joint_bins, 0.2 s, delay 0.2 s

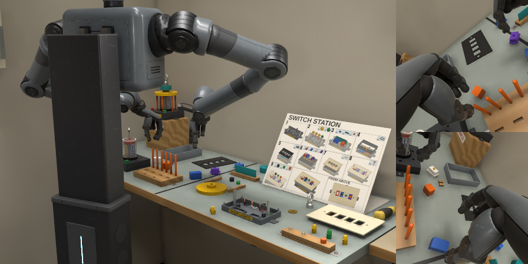R joints 42 66 -90 123 8 -41 77, 432 -91 153, -6 7 -100, 88 47 -2, 46, tips 16 4 123, 27 88 125, 6 44 75, -13 40 66. L joints 14 54 -60 124 7 -56 56, 440 102 156, 0 -1 -100, -93 38 0, 21, tips 17 -26 123, 25 -63 125, 6 -64 125, -13 -40 67. Torso joints 894. Base. Camera -1151 -834 581, 89 41 -21, 42 -91 -1

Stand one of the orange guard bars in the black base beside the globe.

102 152 134 137 97 136 143 122 128 128 128 128 128 128 128 128 128 128 128 128 128 128 128 128 128 128 128 34 128 123 127 128 131 127 128 132 127 128 128 127 128 128 128 128
